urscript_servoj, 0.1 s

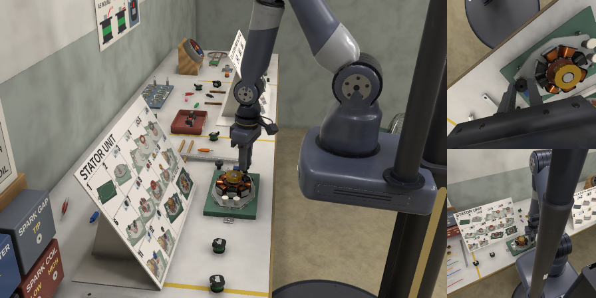R joints 4 45 125 0 10 9, 329 -18 862, 1 0 -100, 21 98 0, 24. Torso joints 587. Base. Camera 148 1086 1483, 19 -87 -46, -97 -22 2
servoj([0.0676, 0.7806, 2.1764, -0.0083, 0.1762, 0.1533])
rq_move(199)
set_torso([0.587])
set_base([0.000, 0.000, 0.0000])

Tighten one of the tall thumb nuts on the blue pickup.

servoj([0.0704, 0.7787, 2.1754, 0.0246, 0.1842, 0.2840])
rq_move(218)
